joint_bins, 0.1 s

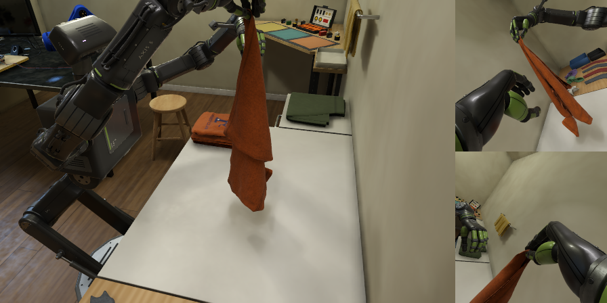R joints 130 24 -77 44 136 -62 -25, 543 -63 621, 34 61 -71, 35 62 70, 0, tips 12 40 125, 19 51 126, 3 51 126, -12 44 120, -28 49 109. L joints 101 53 -61 85 133 -59 -30, 501 148 432, 24 -61 -76, -27 71 -65, 37, tips 15 -21 125, 21 -73 126, 4 -73 125, -13 -72 122, -27 -75 110. Torso joints 322. Base. Camera 697 -836 776, -22 80 -56, 97 25 -2

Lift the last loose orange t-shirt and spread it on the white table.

128 128 128 128 128 128 128 0 128 128 128 128 128 128 128 128 128 128 128 128 128 128 128 124 125 130 119 132 119 119 97 128 128 128 128 128 128 128 128 128 128 128 128 128 128 128 128 128 128 128
